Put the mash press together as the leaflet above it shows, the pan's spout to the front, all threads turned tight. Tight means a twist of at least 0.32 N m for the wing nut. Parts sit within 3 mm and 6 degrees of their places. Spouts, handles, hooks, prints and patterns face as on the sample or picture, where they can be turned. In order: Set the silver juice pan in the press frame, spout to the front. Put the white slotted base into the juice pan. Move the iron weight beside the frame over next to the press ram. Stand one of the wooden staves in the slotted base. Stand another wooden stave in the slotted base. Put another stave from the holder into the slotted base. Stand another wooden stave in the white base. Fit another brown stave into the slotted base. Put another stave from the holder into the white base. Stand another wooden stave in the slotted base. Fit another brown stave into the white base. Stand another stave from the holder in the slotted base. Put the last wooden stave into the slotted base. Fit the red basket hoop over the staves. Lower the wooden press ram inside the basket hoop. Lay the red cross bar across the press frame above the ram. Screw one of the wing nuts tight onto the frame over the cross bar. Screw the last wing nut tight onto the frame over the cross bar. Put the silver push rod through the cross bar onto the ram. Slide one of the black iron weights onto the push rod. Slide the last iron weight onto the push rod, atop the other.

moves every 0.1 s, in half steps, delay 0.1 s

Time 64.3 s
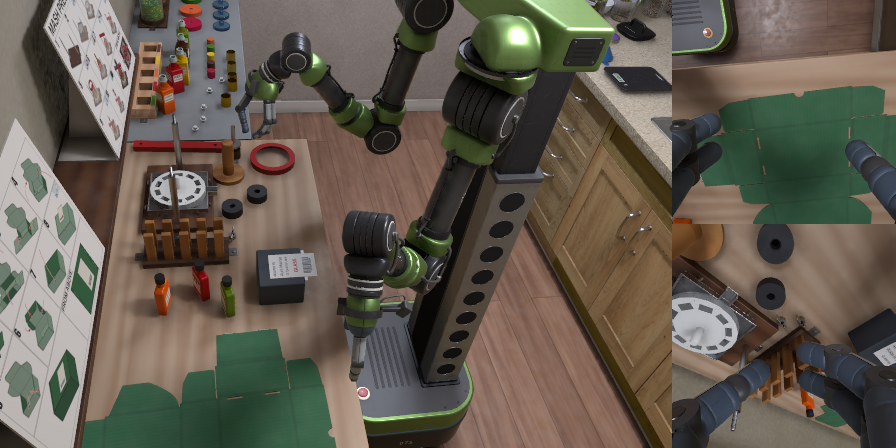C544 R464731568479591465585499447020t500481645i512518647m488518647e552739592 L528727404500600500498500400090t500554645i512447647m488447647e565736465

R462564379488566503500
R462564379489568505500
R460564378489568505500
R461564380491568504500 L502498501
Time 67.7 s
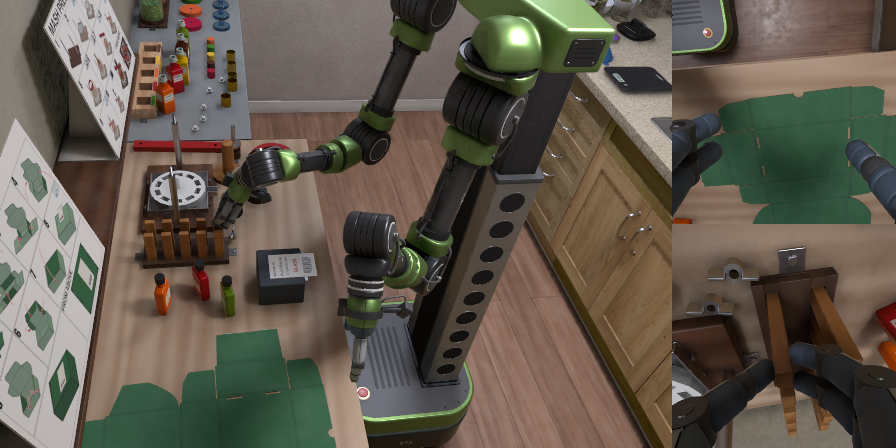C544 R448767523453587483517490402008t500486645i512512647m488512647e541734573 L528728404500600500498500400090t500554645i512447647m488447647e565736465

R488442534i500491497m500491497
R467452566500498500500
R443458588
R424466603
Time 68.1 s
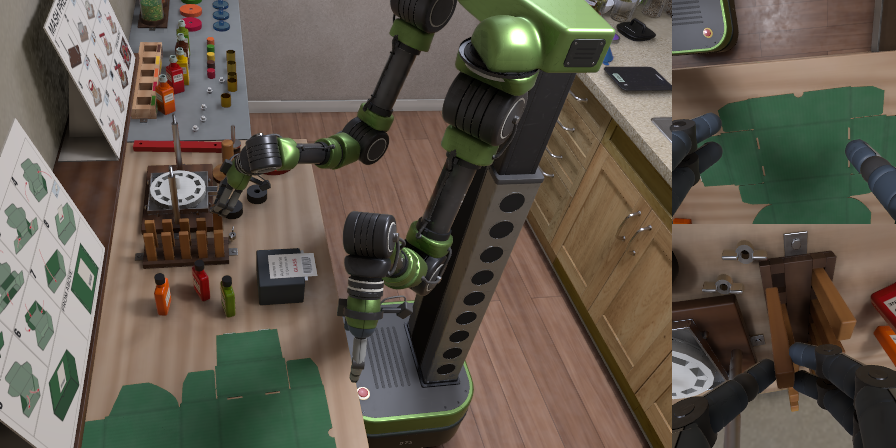C544 R447758527453587483517490402008t500487645i512512647m488512646e539734573 L528728404500600500498500400090t500554645i512447647m488447647e565736465

R412470606500498500500
R405476601
R403482592
R410496569
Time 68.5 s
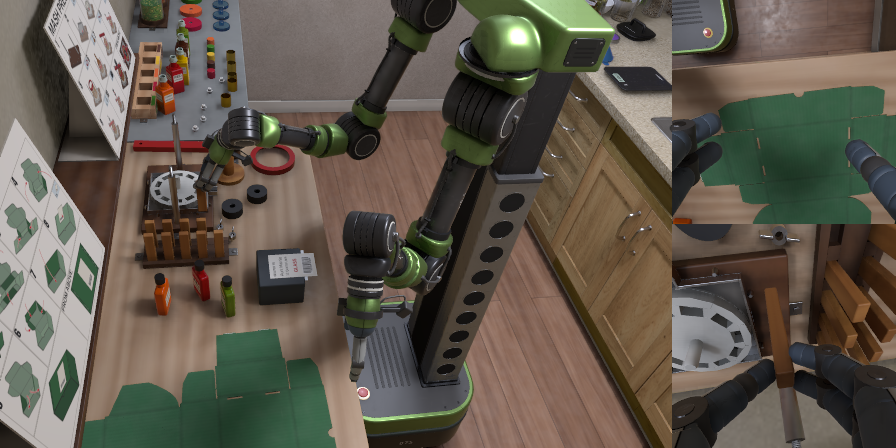C544 R433754544454587482519490402008t500487645i512512647m488512647e533732576 L528727404500600500498500400090t500554645i512447647m488447647e565736465

R422510544
R450514522
R474508511
hold
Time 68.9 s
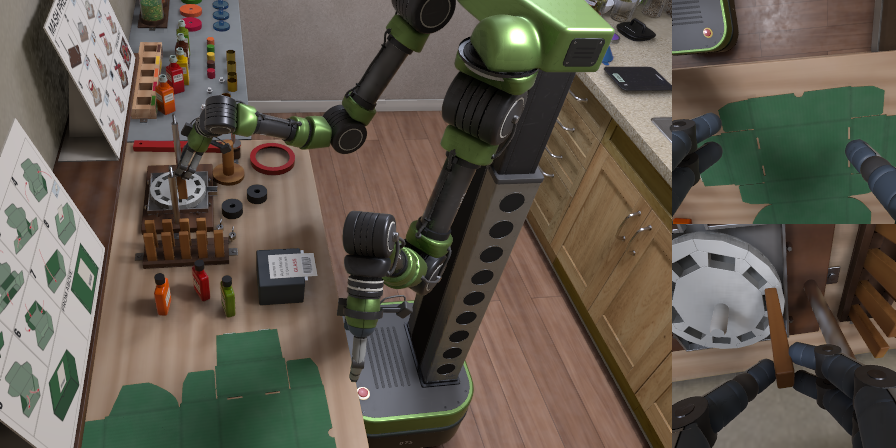C544 R419754553454587482519490402008t500487645i512512647m488512647e524729577 L528727404500600500498500400090t500554645i512447647m488447647e565736465

hold
hold
hold
R494502499
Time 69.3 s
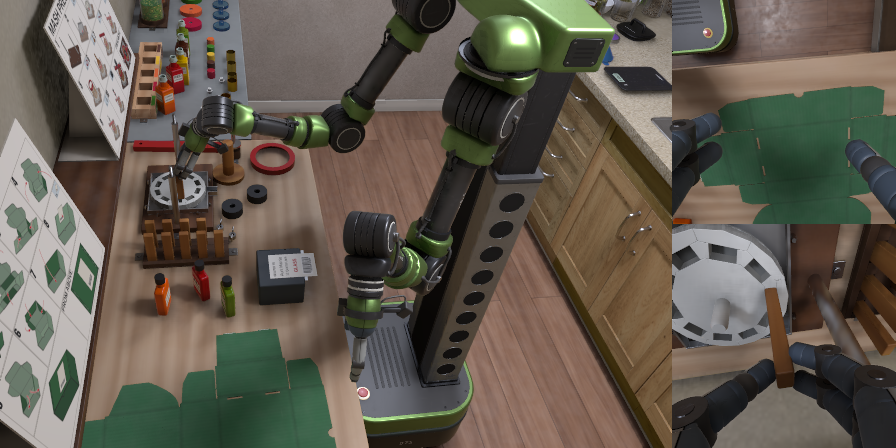C544 R418754553454587482519490402008t500487645i512512647m488512647e524729577 L528727404500600500498500400090t500554645i512447647m488447647e565736465

R487506499
R487508499
R494508499
R498510500
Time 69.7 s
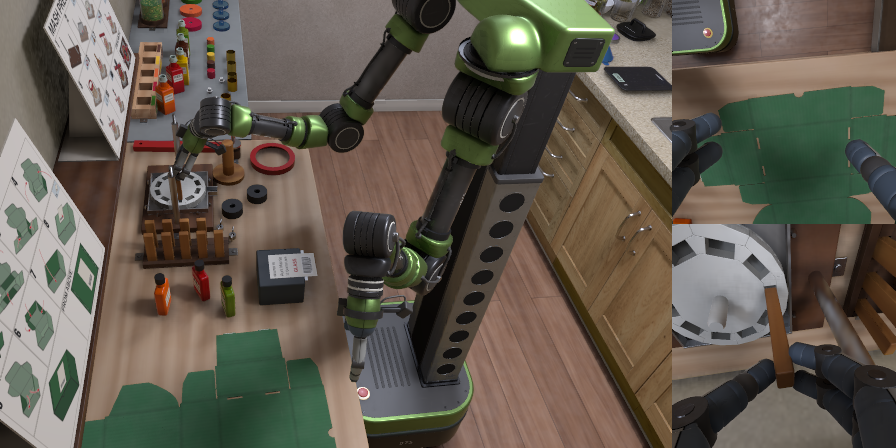C544 R416756553454587482519490402008t500487645i512512647m488512647e523728577 L528728404500600500498500400090t500554645i512447647m488447647e565736465

R500512502
R502514501
R503514503
hold
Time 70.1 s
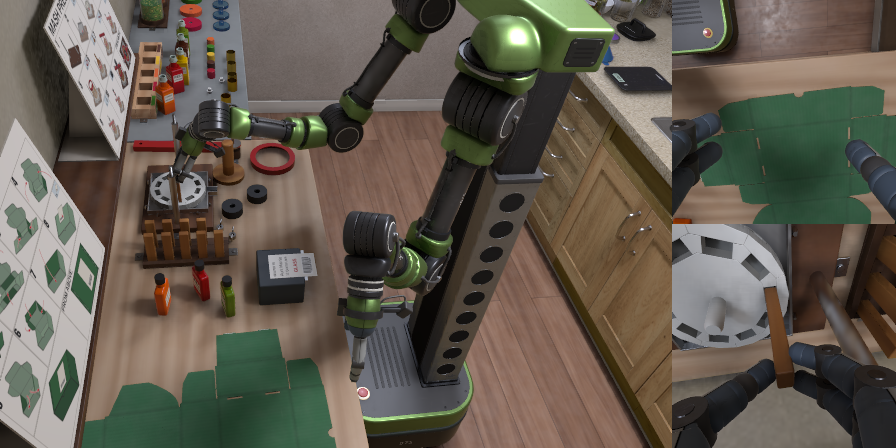C544 R416758552454587482519490402008t500487645i512512647m488512647e523728577 L528727404500600500498500400090t500554645i512447647m488447647e565736465

R502504501
R502500501
hold
hold
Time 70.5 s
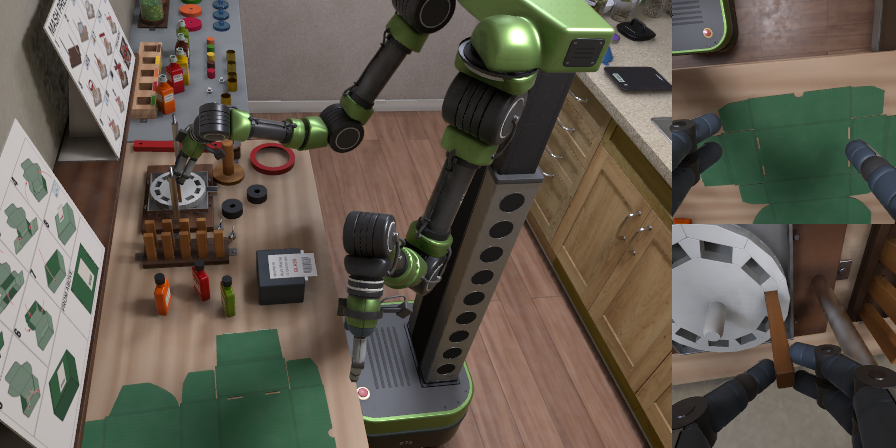C544 R416759552454587482519490402008t500487645i512512647m488512647e523728577 L528727404500600500498500400090t500554645i512447647m488447647e565736465

R502508501
R502518501
hold
Rt500507497i500493497m500493497
Rt500502499i500498499m500498499
